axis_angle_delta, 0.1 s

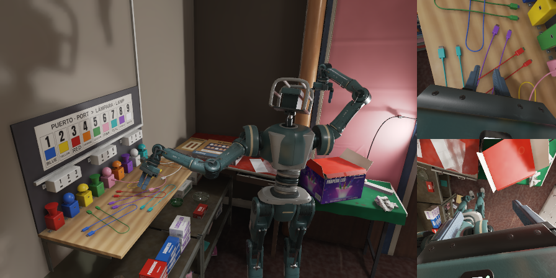R 303 -286 415, 0 0 -100, 0 -100 0, 110. L -151 810 70, -39 43 -81, 74 67 0, 30. Base. Camera -1472 510 827, 94 -4 -35, -4 -100 0

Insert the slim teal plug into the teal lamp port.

right position: 0.0 0.0 0.0
left position: -4.2 -0.8 -0.2; rotation: -0.04 -0.04 1.00 9.0
base: 0.0 0.0 0.0
